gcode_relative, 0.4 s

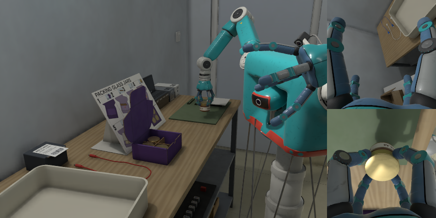R 177 -543 97, -1 3 -100, -22 97 3, 48, tips 0 -30 123, 32 0 123, 0 31 123, -30 0 123. L 366 432 448, 89 -27 -37, -39 -86 -32, 126, tips 0 73 123, 73 0 123, 0 -73 123, -73 0 123. Base. Camera 629 925 584, -14 -94 -32, -99 16 -3

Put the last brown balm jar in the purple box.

T1 G91 G1 X64.4 Y71.3 Z27.4 A4.9 B2.6 C0.2 S33.9
